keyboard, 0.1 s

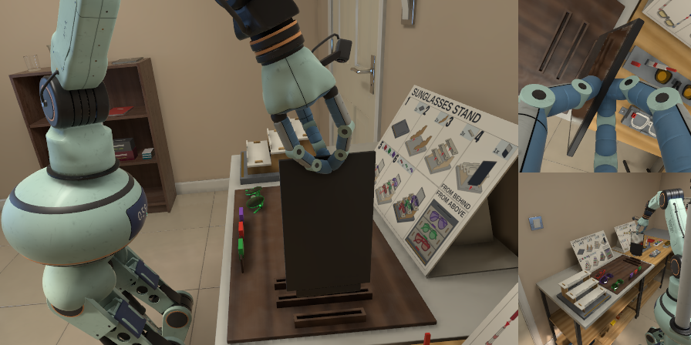R 74 189 457, 34 94 1, 6 -1 -100, 0, tips 0 -11 146, 6 4 145, -4 4 146. Base. Camera 473, -3 40 92, 100 9 0

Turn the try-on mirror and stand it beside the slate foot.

> d3 r5 w21 k1 q2 j1 z38
